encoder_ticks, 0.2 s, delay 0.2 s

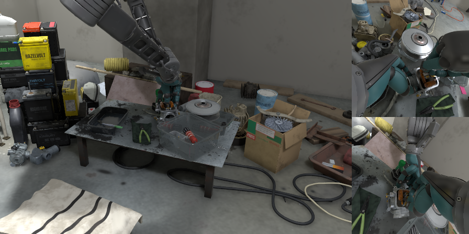R joints 51 12 -102 54 102 -22 -51, 490 20 101, 1 0 -100, 27 96 0, 0, tips 18 38 106, 19 53 108, 7 45 63, -10 43 55. L joints 57 16 -134 52 50 9 121, 478 67 59, -28 -69 -66, -89 -8 46, 17, tips 15 -24 124, 15 -68 125, 7 -44 67, -10 -42 59. Torso joints 10. Base. Camera 459 -1126 639, 4 89 -46, 100 -4 2
2632,2190,886,2659,3212,1803,1466,0,18,38,106,19,53,108,7,45,63,-10,43,55,2697,2228,518,2639,2613,2146,3420,17,15,-24,124,15,-68,125,7,-44,67,-10,-42,59,10,0,0,2048

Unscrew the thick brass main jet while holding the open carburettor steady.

2631,2191,884,2662,3210,1805,1469,4,18,32,107,18,60,108,7,45,64,-10,43,56,2695,2229,521,2640,2613,2145,3417,2,15,-28,123,16,-63,124,7,-44,68,-10,-42,59,10,0,0,2048
